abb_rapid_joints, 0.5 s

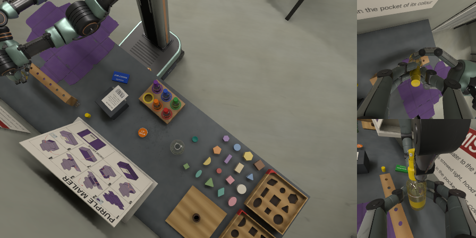R joints 30 -6 77 39 -69 18, 694 -42 222, 53 66 -54, 85 -44 30, 31, tips 0 -24 144, 12 24 146, -12 24 147. L joints 66 -16 36 14 -91 85, 695 -23 267, 10 -39 -91, -38 -86 33, 10, tips 0 15 144, 12 -7 144, -12 -17 145. Torso joints 843. Base. Camera 554 746 1303, -13 -10 -99, -63 78 0
T_ROB_R: MoveAbsJ [30.3,-5.7,77.2,38.7,-69.1,18.0], vmax, fine, tool0;
T_ROB_R: g_MoveTo 30.8;
T_ROB_R: Set_thumb [0.0,-23.6,144.5];
T_ROB_R: Set_index [11.5,24.3,146.2];
T_ROB_R: Set_middle [-11.5,24.3,146.7];
T_ROB_L: MoveAbsJ [65.6,-16.5,36.4,14.2,-90.8,84.9], vmax, fine, tool0;
T_ROB_L: g_MoveTo 9.6;
T_ROB_L: Set_thumb [0.0,14.6,144.4];
T_ROB_L: Set_index [11.5,-7.2,144.2];
T_ROB_L: Set_middle [-11.5,-17.0,145.3];
Set_torso [843.4];
Set_base [0.0,0.0,0.0];

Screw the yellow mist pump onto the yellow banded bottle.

T_ROB_R: MoveAbsJ [30.5,-5.7,77.0,38.6,-69.1,18.1], vmax, fine, tool0;
T_ROB_R: g_MoveTo 15.6;
T_ROB_R: Set_thumb [0.0,6.7,130.9];
T_ROB_R: Set_index [11.5,1.0,137.6];
T_ROB_R: Set_middle [-11.5,-1.3,136.7];
T_ROB_L: MoveAbsJ [64.0,-16.8,39.2,13.9,-91.9,22.0], vmax, fine, tool0;
T_ROB_L: g_MoveTo 0.0;
T_ROB_L: Set_thumb [0.0,-11.7,129.8];
T_ROB_L: Set_index [11.5,4.1,138.8];
T_ROB_L: Set_middle [-11.5,11.1,131.3];
